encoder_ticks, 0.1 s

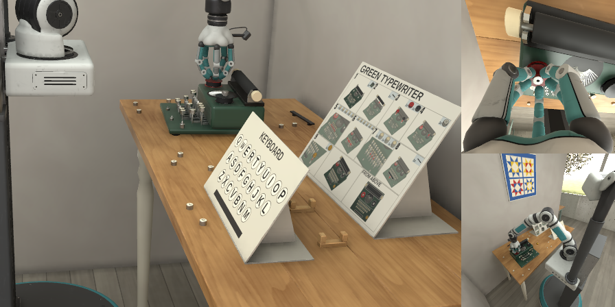R joints -27 32 99 0 49 164, 552 254 124, 0 0 -100, -73 -69 0, 26, tips 0 -21 146, 19 -7 146, 14 15 146, -10 18 146, -19 -8 147. Torso joints 669. Base. Camera 29 -1715 580, 27 90 -33, 96 -27 7
1738,2414,3173,2047,2604,3915,26,0,-21,146,19,-7,146,14,15,146,-10,18,146,-19,-8,147,669,0,0,2048

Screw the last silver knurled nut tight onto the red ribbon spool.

1737,2398,3170,2046,2623,3923,30,0,-23,146,22,-7,146,15,18,146,-13,20,146,-21,-8,147,669,0,0,2048
